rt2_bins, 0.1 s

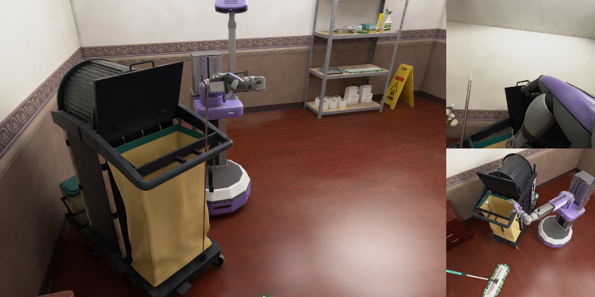R 775 -102 1223, 48 -79 -38, -34 -56 75, 93, tips 5 -8 121, 22 103 119, 4 105 122, -13 106 119, -29 101 99. Camera 2171 -404 1652, -86 19 -47, 23 97 -2

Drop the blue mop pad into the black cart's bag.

0 126 141 130 128 128 128 0 128 128 128 128 128 128 128 128 128 128 128 128 128 128 128
